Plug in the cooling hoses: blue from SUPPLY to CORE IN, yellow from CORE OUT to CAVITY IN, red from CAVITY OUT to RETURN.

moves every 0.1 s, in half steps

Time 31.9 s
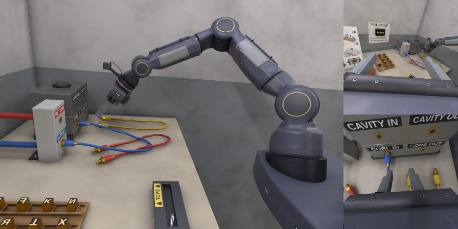C519 R437574436438578491487500599033e543495453 L539510295413507548547491588110e642463307

R533512598
R531512596
R526510583
R520506565502500499500
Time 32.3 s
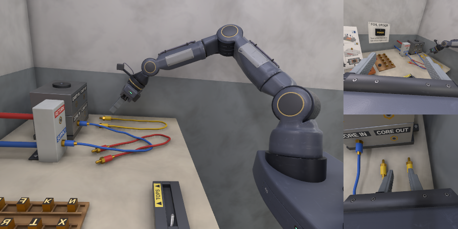C519 R443576456438578491487500599033e551499463 L539510295413507548547491588110e642463307

R513502535
R507500512
hold
hold
hold
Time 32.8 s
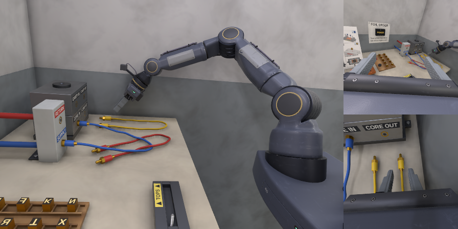C519 R444577461439578492487500599033e553501465 L539510295413507548547491588110e642463307

hold
R500496497
R499496496
hold
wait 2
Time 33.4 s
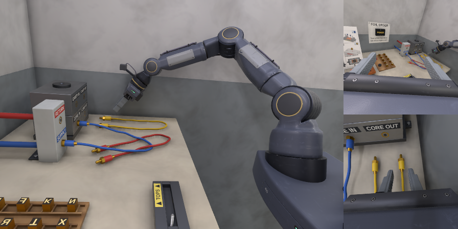C519 R444577460439578492487500599033e553501465 L539510295413507548547491588110e642463307

R490512497e489520506
R478528497e476534505
R472536496
R472534496
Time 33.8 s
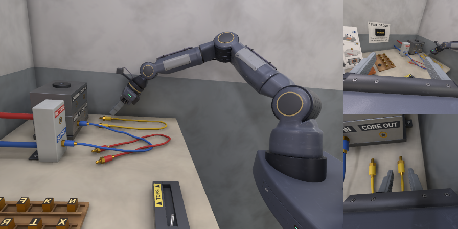C519 R440582460439579492487500599033e549506465 L539509295413507548547491588110e642463307

R475532496
R478530497
R486518498
hold
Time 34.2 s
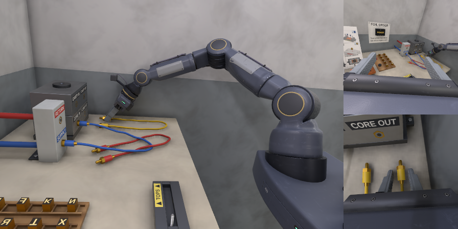C519 R435588460439579492487500599033e544512464 L539510295413507548547491588110e642463307

hold
R502498499498500501467
hold
hold
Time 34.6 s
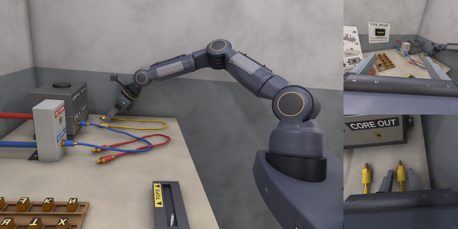C519 R435588460438578491487501599033e544512465 L539510295413507548547491588110e642463307

hold
hold
R503498498
hold
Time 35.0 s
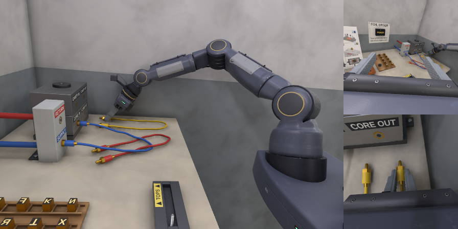C519 R435588460438578491487501599016e544512465 L539510295413507548547491588110e642463307

hold
R495474479
R487452460
R482452446
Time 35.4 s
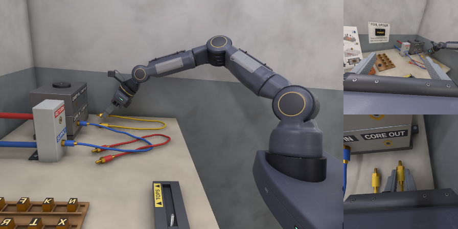C519 R433583454438578491487501599016e543509462 L539510295413507548547491588110e642463307

R485472449
R491488467
hold
hold
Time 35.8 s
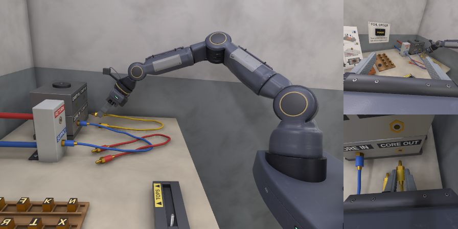C519 R431581449438578491487501599016e540506458 L539510295413507548547491588110e642463307

hold
R502496499
R492496499
R473494497501500502500
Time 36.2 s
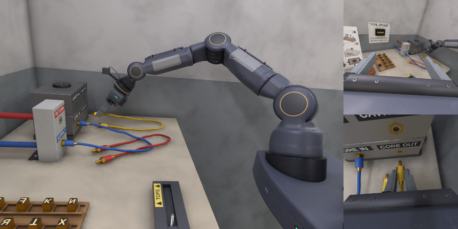C519 R430580449438578491487501599016e540507458 L539510295413507548547491588110e642463307

R465496496
R466496495
R471496494
R472496493
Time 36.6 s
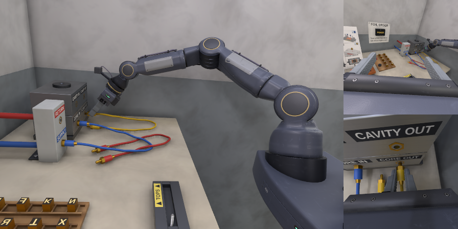C519 R423580448439579491486500599016e534512455 L539509295413507548547491588110e642463307

R471494494
R468496494
R465496493
hold
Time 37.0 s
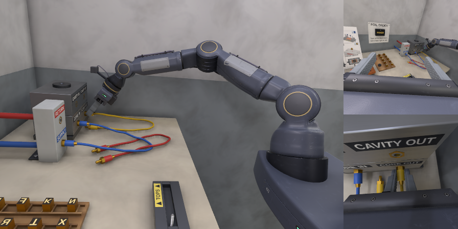C519 R421580448440580491486500599016e531515453 L540509295413507548548491588110e642463307

R475496496
hold
hold
R493496498
R508496501
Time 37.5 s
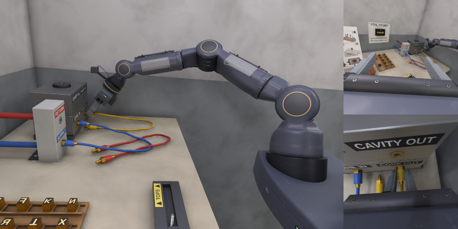C519 R421580448439579492486500599016e532514453 L539510295413507548547491588110e642463307

R512496499
hold
hold
R504494499500500500500 B500500500
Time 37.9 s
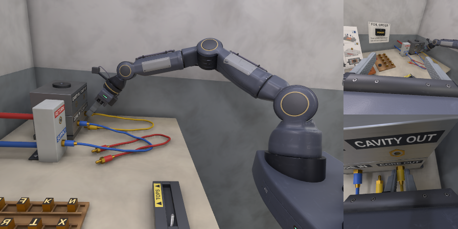C519 R421580448438578492487500599016e533512454 L539510295413507548547491588110e642463308

hold
hold
hold
R503496498
hold
hold
hold
R502496499
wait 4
R502498499500500500520
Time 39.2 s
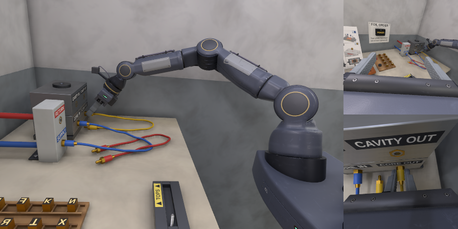C519 R421580448438578492487500599016e533513454 L539510295413507548547491588110e642463308

hold
hold
hold
hold
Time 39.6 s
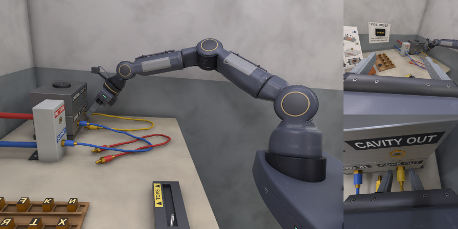C519 R421580448438578492487500599036e532513454 L539510295413507548547491588110e642463307

hold
R514486499
R540460500
R559452489500500500497
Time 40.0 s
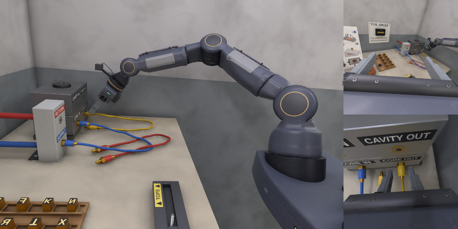C519 R426575448438578492487500599036e536508455 L539510295413507548547491588110e642463308

R566474458
R564502438502502499500
R549514439
R534514452
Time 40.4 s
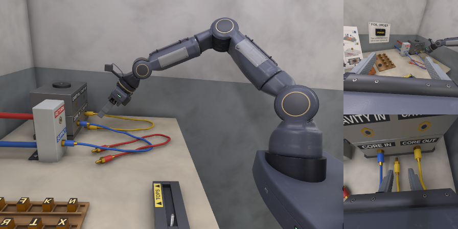C519 R437576436438578493488499599033e542495452 L539510295413507548547491588110e642463307

R518508477499500498500
hold
hold
hold
hold
